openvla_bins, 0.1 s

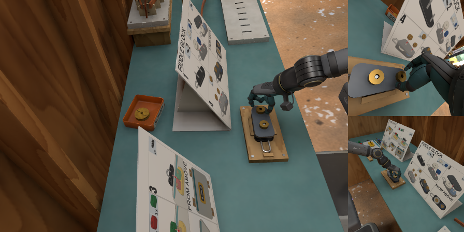R 267 -26 853, 13 65 75, -75 -44 50, 24, tips 12 14 104, 12 64 105, 5 36 62. Base. Camera 724, -12 -64 -76

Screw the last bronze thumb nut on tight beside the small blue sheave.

128 128 128 126 113 110 76 128 128 128 128 128 128 128 128 128 128 128 128
